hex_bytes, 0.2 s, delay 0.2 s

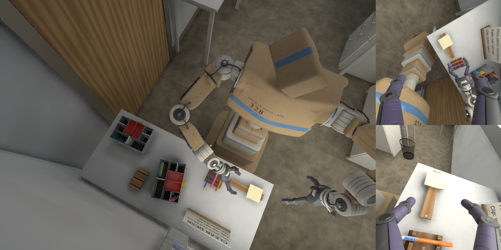R 258 1201 62, 63 65 -41, -31 -27 -91, 91, tips 0 -54 146, 0 54 147. L 446 932 22, -20 96 20, -79 -3 -61, 126, tips 0 75 146, 0 -74 147. Base. Camera 1316, 0 95 30, 100 0 0

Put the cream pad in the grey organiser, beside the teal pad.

7EA7F398986385D8E546580080080080080080080B7FB7FF800800800000800800800800800800800800800
